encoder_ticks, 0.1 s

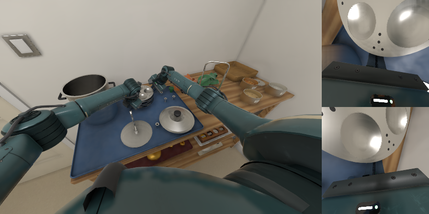R joints 64 19 -47 39 -109 62 -117, 707 -191 25, 41 41 -81, 72 40 57, 4. L joints 77 -3 -90 57 -127 79 11, 600 -29 27, 42 13 -90, -72 -56 -42, 3. Torso joints 409. Base. Camera 105 -30 480, 66 -26 -70, -37 -93 0
2776,2266,1517,2497,804,2748,721,4,2921,2015,1020,2699,599,2945,2173,3,409,0,0,2048

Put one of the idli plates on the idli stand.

2761,2266,1544,2522,773,2760,736,7,2923,2003,1021,2680,601,2941,2166,7,408,0,0,2048
